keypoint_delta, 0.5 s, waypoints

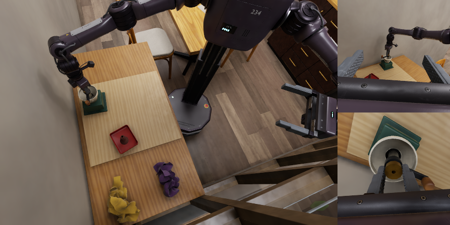R -365 840 478, 0 100 -1, 74 0 -67, 30. L 370 390 207, -93 7 36, 35 -7 93, 110. Base. Camera 1852, 10 91 39, 99 -11 0

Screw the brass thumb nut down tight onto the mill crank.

R499501503543499488459499514 L499500500501500501501499501 B500500500
